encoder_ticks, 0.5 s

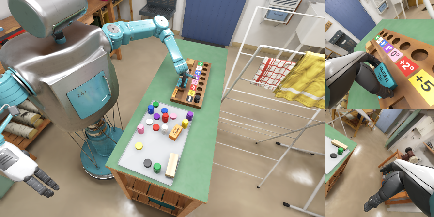R joints 111 89 -71 140 86 -87 51, 368 -330 308, 0 0 -100, 100 0 0, 96, tips 15 -12 123, 21 106 124, 4 106 125. L joints 74 80 -92 108 52 -96 142, 359 536 42, 2 2 -100, 30 -95 -1, 82, tips 15 3 124, 24 -95 125, 7 -95 125. Torso joints 302. Base. Camera 710 -257 797, -34 53 -78, 81 58 4
3306,3062,1238,3637,3025,1058,2623,96,15,-12,123,21,106,124,4,106,125,2887,2962,1003,3279,2644,958,3664,82,15,3,124,24,-95,125,7,-95,125,302,0,0,2048

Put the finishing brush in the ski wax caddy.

3306,3062,1238,3637,3025,1058,2623,96,15,-12,123,21,106,124,4,106,125,2891,2965,1007,3285,2647,949,3661,92,15,7,124,24,-101,125,7,-101,125,302,0,0,2048
